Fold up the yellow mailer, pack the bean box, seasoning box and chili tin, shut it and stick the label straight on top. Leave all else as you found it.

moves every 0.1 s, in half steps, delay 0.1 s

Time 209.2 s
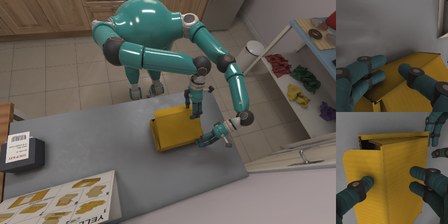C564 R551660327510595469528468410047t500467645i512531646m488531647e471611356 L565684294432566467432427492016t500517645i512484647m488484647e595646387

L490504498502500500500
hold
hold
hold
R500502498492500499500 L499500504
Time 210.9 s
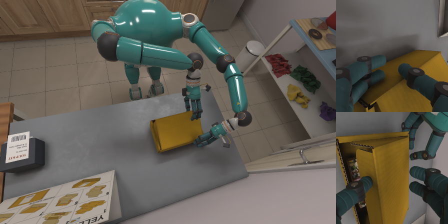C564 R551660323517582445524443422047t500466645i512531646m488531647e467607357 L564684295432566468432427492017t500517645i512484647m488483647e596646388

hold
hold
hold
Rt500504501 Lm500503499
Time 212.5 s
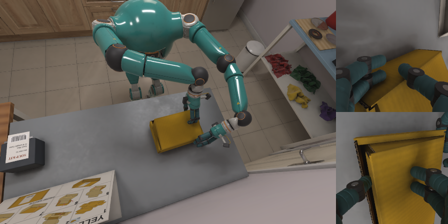C564 R551672325508596474528473408051t500464646i512532646m488533646e473617353 L564684295432566468432427492015t500517645i512484647m488485647e596646388

R500506498502498500500t500509498i500496500m500496500
hold
Lm500501500
R498508500506500503500t500506499i500498500m500498500
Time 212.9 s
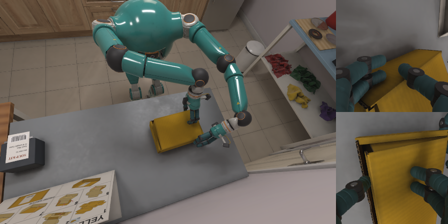C564 R551672325508596474529473408050t500464646i512532646m488533646e472617353 L564684295432566468432427492016t500517645i512484647m488485646e596646388

R497510506514500504500t500498500i500505501m500505501
R494514511517500505500t500489500i500513501m500513501
R494514513517500505500t500487500i500514500m500514500
R493514517514500504500i500513499m500513499
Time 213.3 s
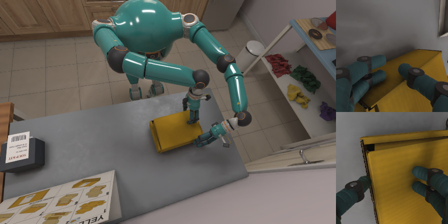C564 R550673328505599484529483406069t500456646i512542647m488543647e474619353 L564684295432566468432427492016t500517645i512484647m488485647e596646388

R493516519510500504500i500510499m500509499 Lm500500499
R493520519
R496524516
R496524510504500501500
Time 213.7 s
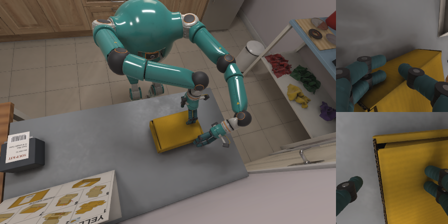C564 R549676331504599487529486405084t500451646i512553646m488553646e473620352 L564684295432566468432427492016t500517645i512484647m488485646e596646388

R499520506i500497501m500497501 Lm500500501
R500514502i500496501m500495501 Lm500499501
R500512502i500495501m500494501
R500510502i500494501m500493501
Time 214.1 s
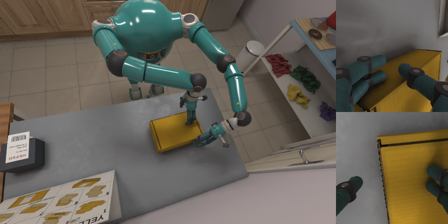C564 R549679332504599488529487405084t500451646i512553646m488553646e472621351 L564684295432566468432427491016t500517645i512484647m488484647e596646388

Ri500494500m500493500
Ri500493500m500492500
Ri500492500m500491500
Ri500492501
R499500504t500505500i500490501m500490501 L506498501500498500500
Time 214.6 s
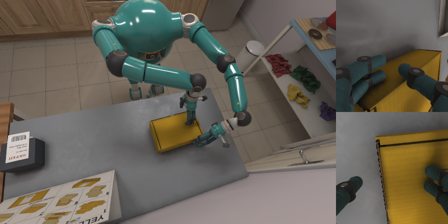C564 R549679331504599487529486405082t500451646i512550646m488550646e472621351 L564684295432566468432427491016t500517645i512484647m488484647e596646388

R497490504504502501500t500509500i500486501m500486501 L516492500
R492476501505508497500m500487500 L534480503499496496500
R485460494506520489500t500506500i500488500m500488500 L551466508497494491500
R474458488509536479500t500505500i500488500m500488500e445476491 L561458524498492486500
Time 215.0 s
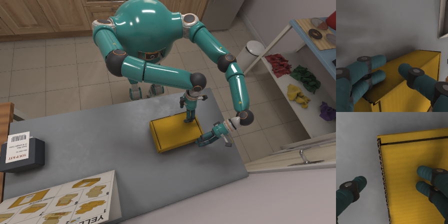C564 R548676331506599489524488404061t500459646i512538647m488537647e469619351 L569681296435567466431428490016t500517645i512484647m488484647e599643390

R460470484513550472500t500511500i500488500m500488500 L560456542497492479500e564444558
R452478480513558468500t500512500i500489500m500494500 L558456560494492473500e571436578
R452480480513560466500t500512500i500494500m500495500 L552456571494492471500e563432587
R452484482516560464500t500503499i500496499m500496499 L544464580497494469500e553442589
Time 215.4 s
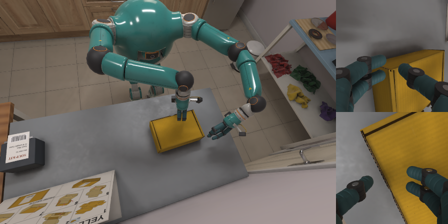C564 R539669327524597492484496401038t500470646i512525647m488526647e449616347 L582672306449576460420441487016t500517645i512484647m488484647e613630406

R452482482514562464500t500511496i500490497m500488497 L536462582496494471500
R450486480513562466500t500505499i500496499m500498500 L523472587500496476500
R452488480516562464500t500512497i500492498m500494499 L512480593505498483500
R452492482516562464500t500499501i500502501m500502501 L503486598508498485500
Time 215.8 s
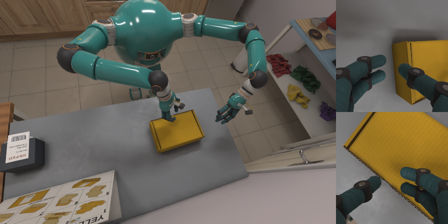C564 R529665323545588486442517420022t500479644i512518645m488519645e427616349 L589665325467584457411457485016t500517645i512484647m488484647e622621426

R452494482514562464500t500497502i500505501m500503501 L497488599510498487500
R454496483514562464500e427500527 L495488598510498489500
R454498483516562464500e437498529 L497490599510498489500
R456498483515562466500 L497490595510498489500
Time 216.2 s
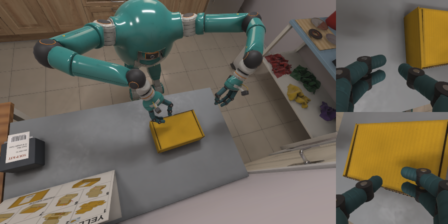C564 R519664318558576470421544457026t500478646i512521646m488521646e410617354 L589662347476589461408467480016t500517645i512484647m488484647e627620442

R456498483515562466500 L496490588509498491500
R456500483514562464500 L497492572507500493500
R456500483514562464500 L497496548505500495500
R456498483516562464500 L498498524505500497500
